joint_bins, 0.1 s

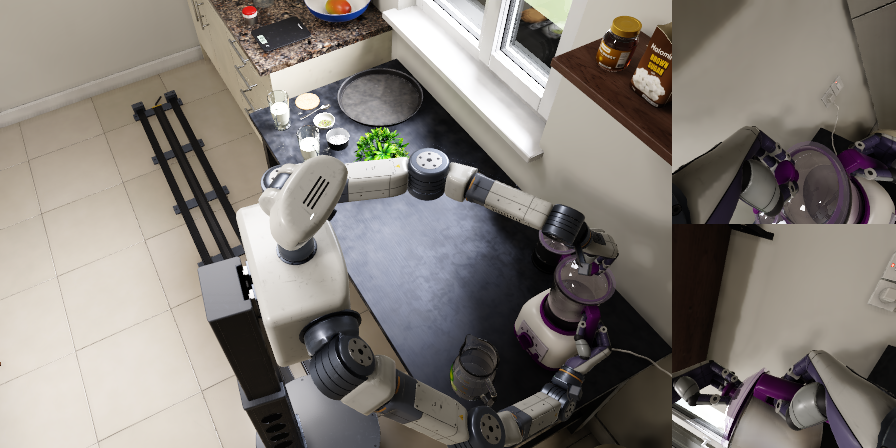R joints 48 28 -75 41 44 56 125, 710 -185 1067, 23 89 39, 96 -27 6, 0, tips 15 40 122, 21 54 124, 5 45 120, -11 47 118, -27 48 108. L joints 89 -6 -86 45 56 -62 46, 734 -106 1165, 8 1 -100, -97 21 -8, 12, tips 16 -26 123, 24 -58 128, 3 -49 124, -12 -47 122, -28 -49 109. Torso joints 850. Base. Camera -19 -633 2359, 14 58 -80, 95 -30 -5

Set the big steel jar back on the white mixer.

128 128 128 128 128 128 128 0 128 128 128 128 128 128 128 128 128 128 128 128 128 128 128 127 128 128 128 127 128 128 0 128 128 128 128 128 128 128 128 128 128 128 128 128 128 128 128 128 128 128
